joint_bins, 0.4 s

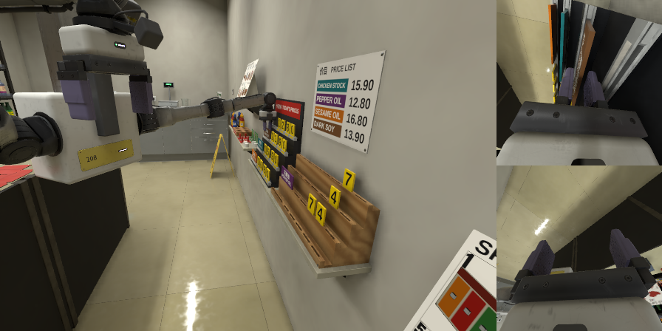R joints 141 41 -123 85 -54 97 -145, 519 -294 420, 0 0 -100, 0 -100 0, 94. L joints 102 71 -89 35 82 -100 85, 426 794 224, 0 0 -100, 85 53 0, 21. Torso joints 254. Base. Camera 849 -563 454, -35 88 -31, 93 38 2

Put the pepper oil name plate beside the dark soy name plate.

128 128 128 128 128 128 128 255 133 126 129 125 124 124 126 56 128 128 128 128
